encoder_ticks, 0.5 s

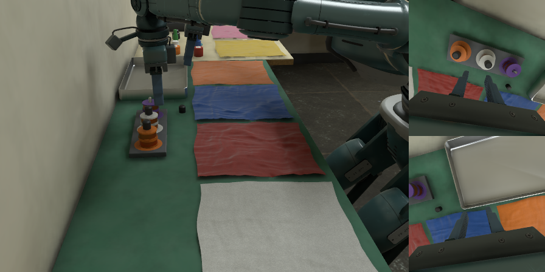R joints 89 56 -84 109 -98 88 -127, 481 -247 105, 21 0 -98, 0 -100 0, 40. L joints 99 11 -101 65 -77 86 -122, 549 42 104, -2 -1 -100, 10 -99 1, 37. Torso joints 268. Base. Camera 476 939 449, -3 -89 -45, -100 4 -1
3065,2680,1087,3283,929,3045,598,40,3178,2174,903,2785,1175,3029,663,37,268,0,0,2048

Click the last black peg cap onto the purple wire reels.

3054,2571,1081,3221,949,3069,644,37,3193,2318,893,3004,1183,2990,949,38,267,0,0,2048
